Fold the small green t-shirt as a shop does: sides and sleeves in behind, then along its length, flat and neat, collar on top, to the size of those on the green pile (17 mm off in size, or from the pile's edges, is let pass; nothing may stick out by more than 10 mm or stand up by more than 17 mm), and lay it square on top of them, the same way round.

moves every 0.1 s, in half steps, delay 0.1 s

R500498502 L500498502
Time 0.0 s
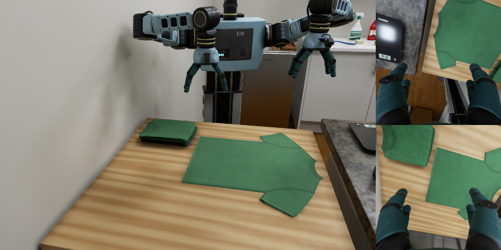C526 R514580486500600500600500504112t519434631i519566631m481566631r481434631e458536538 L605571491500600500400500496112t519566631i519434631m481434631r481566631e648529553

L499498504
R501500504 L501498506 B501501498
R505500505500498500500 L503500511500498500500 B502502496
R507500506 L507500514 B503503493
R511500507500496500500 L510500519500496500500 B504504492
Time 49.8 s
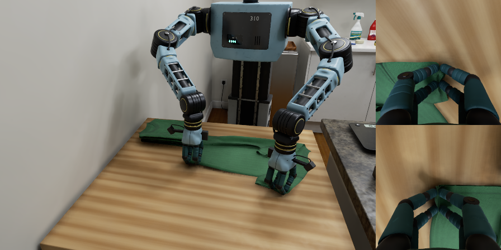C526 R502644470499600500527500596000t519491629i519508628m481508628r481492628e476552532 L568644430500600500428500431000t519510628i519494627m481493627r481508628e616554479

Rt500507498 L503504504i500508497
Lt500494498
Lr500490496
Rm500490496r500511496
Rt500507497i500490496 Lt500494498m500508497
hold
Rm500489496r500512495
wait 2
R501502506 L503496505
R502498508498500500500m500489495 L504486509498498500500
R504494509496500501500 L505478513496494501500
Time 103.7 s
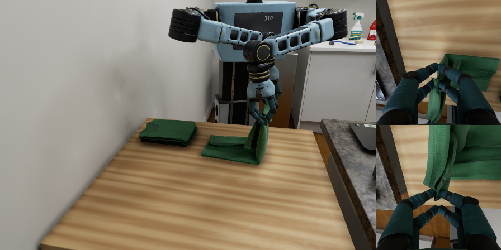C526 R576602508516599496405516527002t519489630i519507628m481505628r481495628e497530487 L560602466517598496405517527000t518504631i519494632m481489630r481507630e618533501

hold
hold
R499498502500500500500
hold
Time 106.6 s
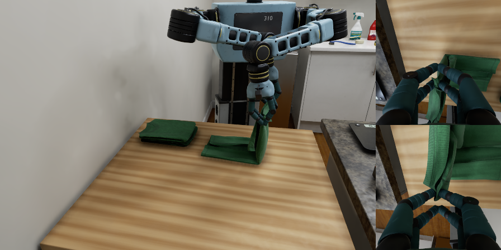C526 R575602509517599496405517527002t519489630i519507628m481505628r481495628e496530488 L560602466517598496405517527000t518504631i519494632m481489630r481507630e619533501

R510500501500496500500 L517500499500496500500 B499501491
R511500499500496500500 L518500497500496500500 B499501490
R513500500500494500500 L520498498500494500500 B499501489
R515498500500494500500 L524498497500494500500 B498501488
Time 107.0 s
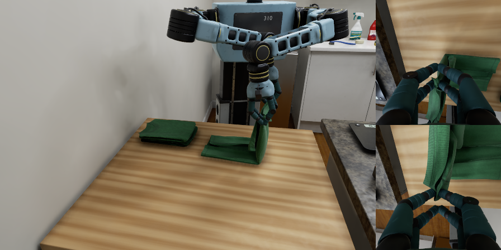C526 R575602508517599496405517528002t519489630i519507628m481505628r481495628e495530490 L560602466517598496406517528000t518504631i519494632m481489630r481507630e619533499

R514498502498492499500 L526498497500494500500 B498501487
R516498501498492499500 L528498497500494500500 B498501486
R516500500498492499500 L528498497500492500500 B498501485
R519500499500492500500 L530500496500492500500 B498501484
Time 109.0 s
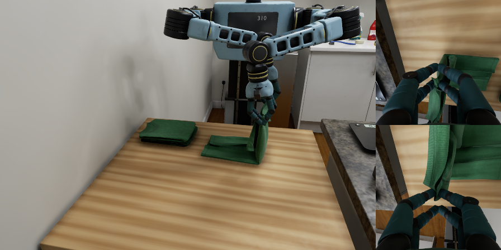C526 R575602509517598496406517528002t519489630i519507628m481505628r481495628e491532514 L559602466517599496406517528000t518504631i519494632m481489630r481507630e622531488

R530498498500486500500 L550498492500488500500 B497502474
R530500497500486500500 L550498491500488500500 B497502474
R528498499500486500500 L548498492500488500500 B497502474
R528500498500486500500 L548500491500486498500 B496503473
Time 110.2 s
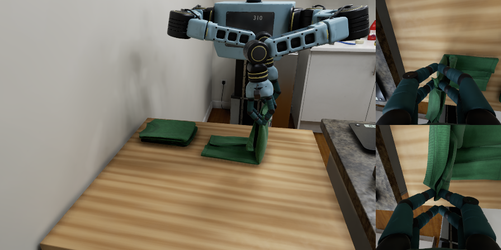C526 R575602508517599496405517528002t519489630i519507628m481505628r481495628e494534531 L559602465516599496406517528000t518504631i519494632m481489630r481507630e624530479

R527500500500488500500 L546498493500488498500 B497502475
R525500500500488500500 L544498493500486498500 B497502475
R525498499500488500500 L543498492500488500500 B497502476
R525498499499488498500 L542498494500488500500e535494504 B497502477
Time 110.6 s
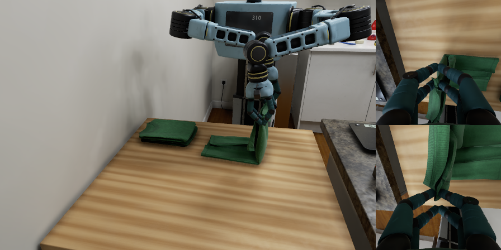C526 R575602508516599496406517528002t519489630i519507628m481505628r481495628e495535536 L559602466517598496406517528000t518504631i519494632m481489630r481507630e624530477

R523498499499488498500 L542498493500488500500 B497502478
R523500499497488499500 L540498495500488500500 B497502478
R522498501498488501500 L540500492500488500500 B497502478
R522498501498488501500 L538498494499490498500 B497502479
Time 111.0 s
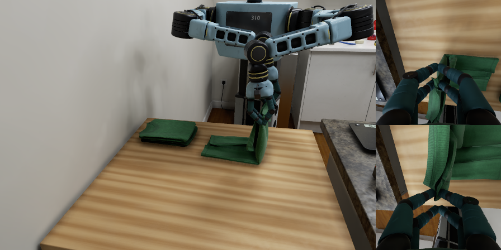C526 R575602508517599496406517528002t519489630i519507628m481505628r481495628e496535541 L559602466516599496406517528000t518504631i519494632m481489630r481507630e624529475

R522498500500490500500 L536498495499490498500 B498502480
R522500500500490500500 L535498495499490498500 B498502481
R519500499500492500500 L533500495500490500500 B498502482
R520500500500490500500 L533500495500490500500 B498501483
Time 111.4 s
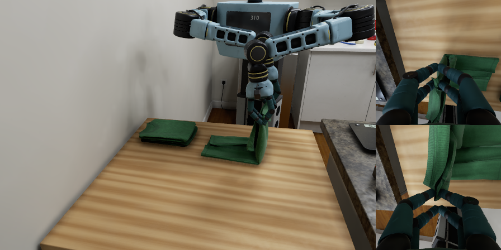C526 R575602508516599496405517528002t519489630i519507628m481505628r481495628e498536544 L559602465517598496406517528000t518504631i519494632m481489630r481507630e624529473

R518498501500492500500 L531498497500492500500 B498501483
R516498501499492498500 L530498497500492500500 B498501484
R514498502499492498500 L527498496500494500500 B498502485
R513498500 L525498497500494500500 B498501487
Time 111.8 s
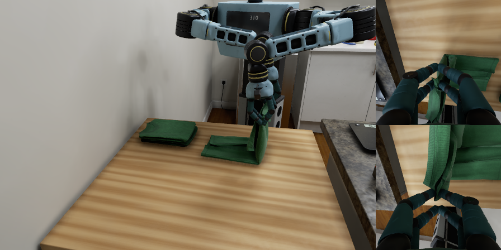C526 R575602508517599496406517528002t519489630i519507628m481505628r481495628e500536548 L559602466517599496406517528000t518504631i519494632m481489630r481507630e624530472

R513498500500494500500 L523498497499494498500 B498501488
R513498500500494500500 L521498498499494498500 B498501489
R513498502500494500500 L520498499499494498500 B499501489
R510500501498494501500 L517498498500494500500 B499501490
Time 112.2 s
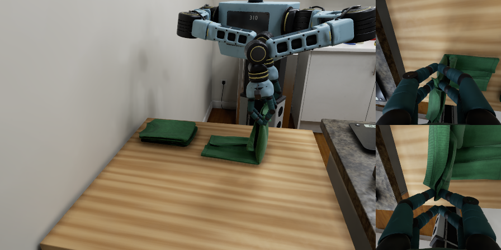C526 R575602508517599496405517528002t519489630i519507628m481505628r481495628e501537550 L560602466517598496406517528000t518504631i519494632m481489630r481507630e624530472

R508500502 L515500499 B499501492
R508500502500496500500 L513500499500496500500 B499501493
L512498500 B499500494
R506498503500496500500 L510498501 B500500495
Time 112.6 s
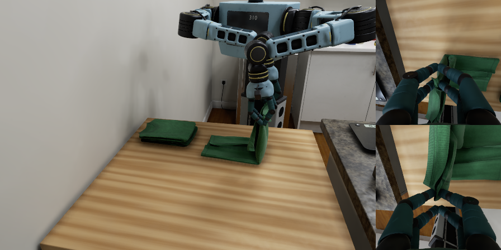C526 R575602508516599496405517528002t519489630i519507628m481505628r481495628e502537551 L560602465517599496406517528000t518504631i519494632m481489630r481507630e625530471

L507498500500498500500 B500500497
B500500498
R501500502 L503498501500498500500
L502498503
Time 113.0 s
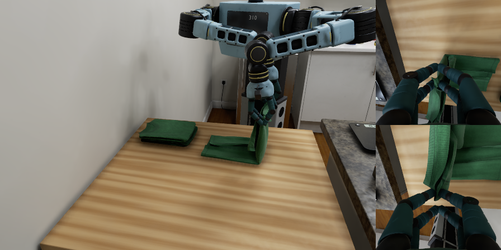C526 R575602508516599496405517527002t519489630i519507628m481505628r481495628e502537552 L560602465517599496406517528000t518504631i519494632m481489630r481507630e625530471

hold
hold
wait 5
R495498507 L497498506
R491498512501500497500 L493498511499498498500
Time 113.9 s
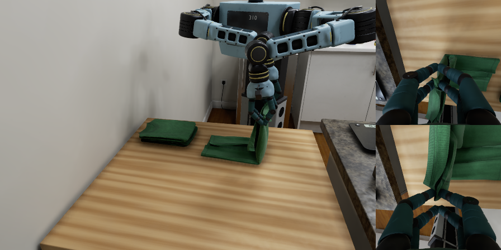C526 R575602508516599496405517527002t519489630i519507628m481505628r481495628e502537552 L560602465517599496405517528000t518504631i519494632m481489630r481507630e625530471

R482500517500500496500 L484498516498498497500
R474502522499500494500 L475500521
R466504525 L466502525499500494500
R461504528499500494500 L461504528
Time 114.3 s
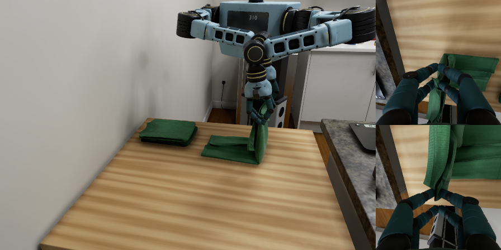C526 R572602511519598496406519527002t519489630i519507628m481505628r481495628e497537554 L557602467518598496405519527000t518504631i519494632m481489630r481507630e620530470

R461506528 L459506529499500494500
R458508527499500494500 L460508526499500494500
R459510524499498494500 L459510524499500494500
R458512523499498494500 L459512522499500494500
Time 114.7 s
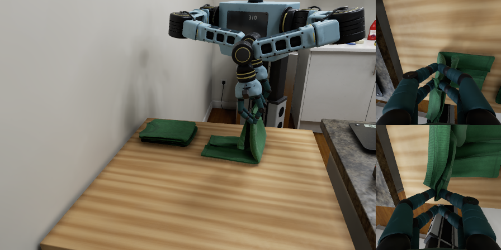C526 R567603514521598495406522527002t519489630i519507628m481505628r481495628e491537557 L552603471521598495406522527000t518504631i519494632m481489631r481507630e614530470

R458514520501500495500 L458514520497500495500
R459516517501500495500 L459514517497500495500
R462518515500500496500 L462516515
R466518513499500494500 L464516514500500496500
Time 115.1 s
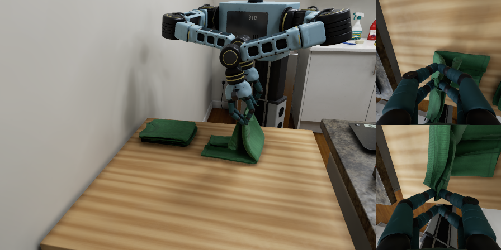C526 R559606517525597495407525527001t519489630i519507628m481505628r481495628e482539562 L544606474525597494407526526000t518504631i519494632m481489631r481507630e603532470

R470516513 L470516513500500496500
R474514511500500496500 L474514511
R478512510 L480512509498500497500
R482510508499500498500 L483510507
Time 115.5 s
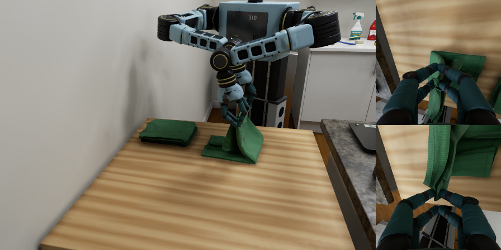C526 R555608518528596494408528526001t519489630i519506628m481505628r481495628e478541566 L540609475528596494408528526000t518504631i519494632m481489631r481507630e597533471

L490506506
R495504503
hold
hold
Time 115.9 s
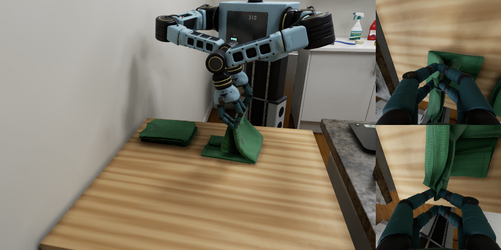C526 R553610519528596494408529526001t519489630i519506628m481505628r481495628e477542567 L538610476529596494408529526000t518504631i519494632m481489631r481507630e595534472

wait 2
L499498503
hold
R499498505 L498498504
hold
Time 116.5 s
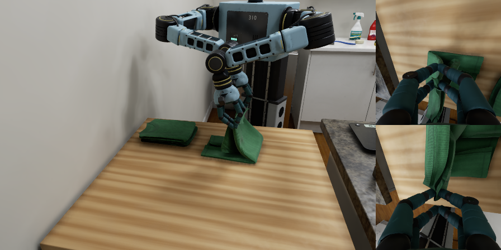C526 R553610519528596494408529526001t519489630i519506628m481505628r481495628e477542567 L538610476528596494408529526000t518504631i519494632m481489631r481507630e595534472

hold
R498498504499500498500 L499498503
hold
hold
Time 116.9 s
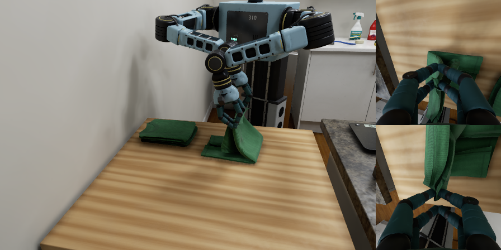C526 R552610519528596494408529526001t519489630i519506628m481505628r481495628e477542567 L537610476528596494408529526000t518504631i519494632m481489631r481507630e594534472

hold
R510498497499500503500 L510494497
R520494491 L518490492499502503500
R534484482500500504500 L534482482500502504500
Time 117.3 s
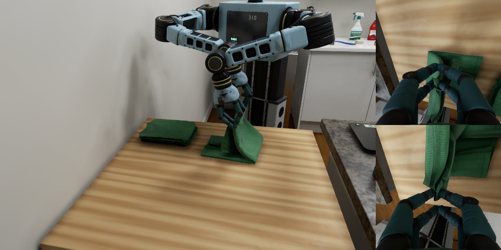C526 R553609519528596494408529526001t519489630i519506628m481505628r481495628e478542566 L538609476528596494408529526000t518504631i519494632m481489631r481507630e596533472

R546476475501500506500 L546476475501500506500
R557472471501500509500 L557472471502500508500
R565472469502500511500 L565472469503500510500e582480494
R571474470502500511500 L570474468502500511500e589486497
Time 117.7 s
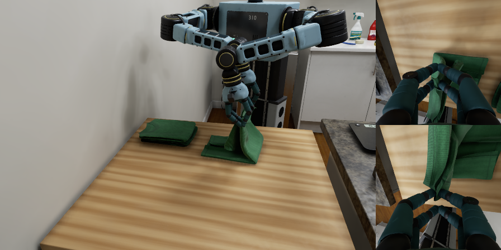C526 R561606514524597494407525526001t519489630i519506628m481505628r481495628e486539560 L546605471524597494407524527000t518504631i519494632m481489631r481507630e607531470

R574478473502500511500 L573478471502500511500e596490502
R572484476502500511500 L572484476502500508500
R567488479501500509500 L567490479502500508500
R556494485500500507500 L555496484501500506500
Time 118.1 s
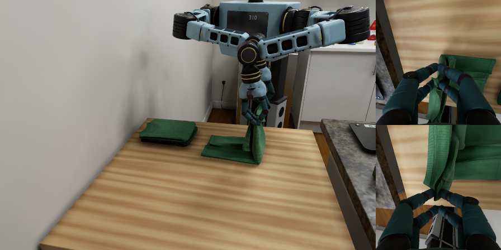C526 R573603509518598496405518527001t519489630i519507628m481505628r481495628e499538553 L558603466518598496406519527000t518504631i519494632m481489631r481507630e622530470

R542498489 L542498489
R526502496499500503500 L525502495501500502500
R510504501
R492502507 L492502507
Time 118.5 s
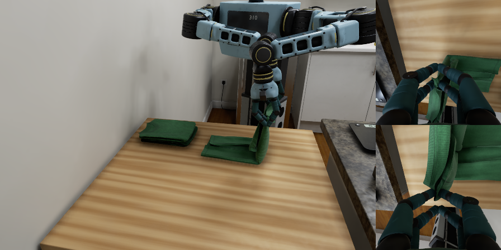C526 R578603508516599496405516527001t519489630i519507628m481505628r481495628e505538551 L563603464516599496405516527000t518504631i519494632m481489631r481507630e628531472

R479502512498500497500 L479500512499500498500
R466504518499500494500 L464500519497500495500
R458508523499500494500 L456500524498500492500
R451514527499500494500 L449504528498500492500
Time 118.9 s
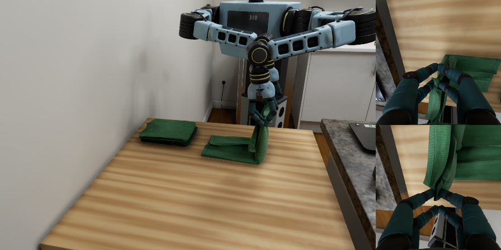C526 R575604509518598496405518527001t519489630i519507628m481505628r481495628e502538552 L560603466517598496405518527000t518504631i519494632m481489631r481507630e625531471

R448518530498500492500 L446508530498500492500
R448524530499500491500 L446514530498500492500
R450526529499500491500 L446516530498500492500
R451528527499500491500 L447522529498500492500
